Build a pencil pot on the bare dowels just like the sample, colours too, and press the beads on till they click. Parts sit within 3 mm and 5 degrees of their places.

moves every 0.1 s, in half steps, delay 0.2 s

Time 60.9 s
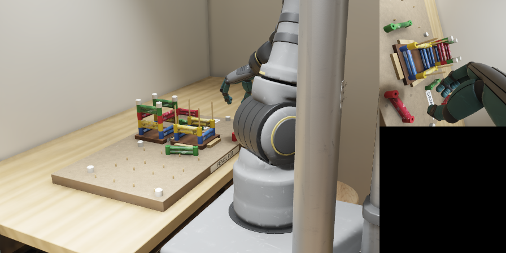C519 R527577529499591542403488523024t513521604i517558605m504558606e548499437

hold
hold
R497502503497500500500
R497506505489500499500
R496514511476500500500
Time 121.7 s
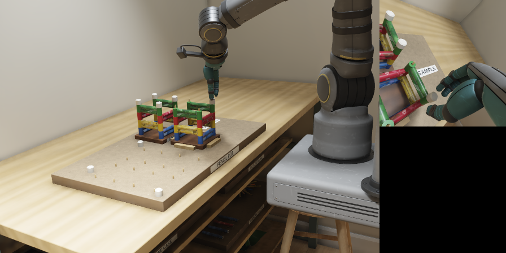C519 R511571530498600500514500599027t513520605i517559606m504559605e578496475

R502512496
R500516500
R500518503
R500524503
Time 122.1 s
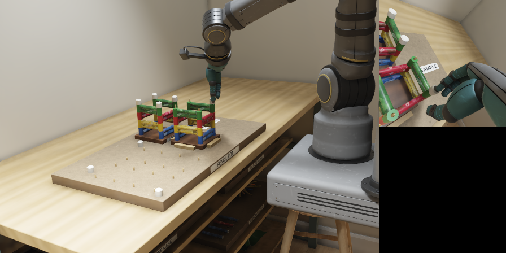C519 R512572527496600500514500599027t513520605i517559605m504559605e580497472

R501526504
R501530502i501501501
R500528497i501502501
R499526493i501503502
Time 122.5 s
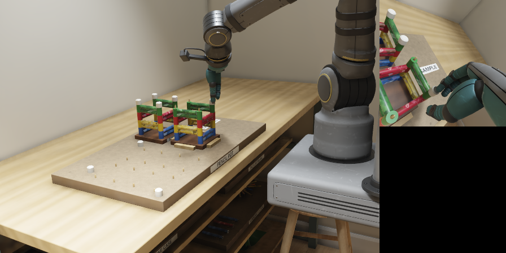C519 R512572528496600502514499599026t513520605i517557604m504559605e579497472

R499514493i501504502
R499504496
R500494500i501502502
R498488504
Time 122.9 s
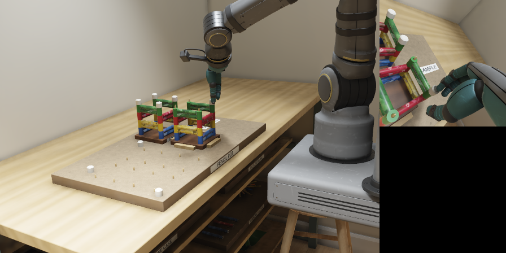C519 R512572527496600502514498599027t513519605i518559604m504559605e579497472

R495488515497498497500
R493492525499500496500i499499500
R492502531498500494500
R489510528498500494500e480492538
